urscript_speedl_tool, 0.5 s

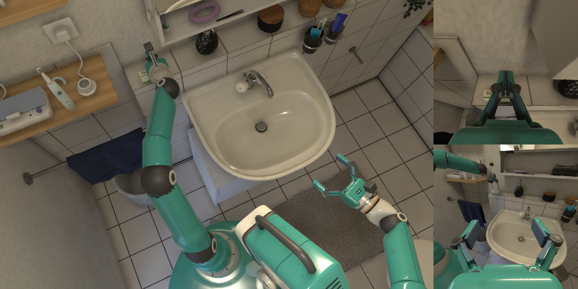R 319 982 293, -71 7 70, 70 -6 71, 96. L -232 1018 712, -36 43 83, 92 0 40, 1. Camera 2135, 0 94 35, 100 0 0

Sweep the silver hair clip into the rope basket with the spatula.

speedl(in_tool([0.000, 0.000, 0.000, 0.00, 0.00, 0.00]), a=5) # right
rq_move(0) # right
speedl(in_tool([0.003, -0.070, 0.006, 0.55, 0.00, -0.26]), a=5) # left
rq_move(254) # left
